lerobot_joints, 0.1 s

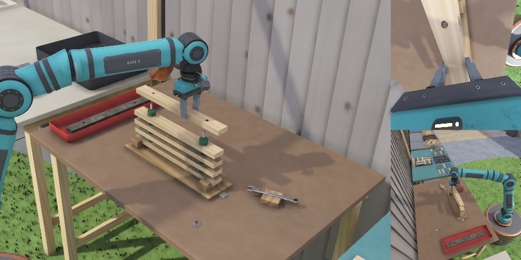R joints 36 15 74 0 92 -113, 665 -432 238, 0 0 -100, -98 22 0, 43. Camera -587 -1222 1052, 73 45 -51, 54 -84 3
{"j1.pos": 35.6, "j2.pos": 14.6, "j3.pos": 73.7, "j4.pos": 0.0, "j5.pos": 91.6, "j6.pos": -113.1, "grip.pos": 40}

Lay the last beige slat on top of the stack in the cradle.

{"j1.pos": 36.0, "j2.pos": 13.5, "j3.pos": 75.9, "j4.pos": 0.0, "j5.pos": 90.8, "j6.pos": -113.4, "grip.pos": 32}
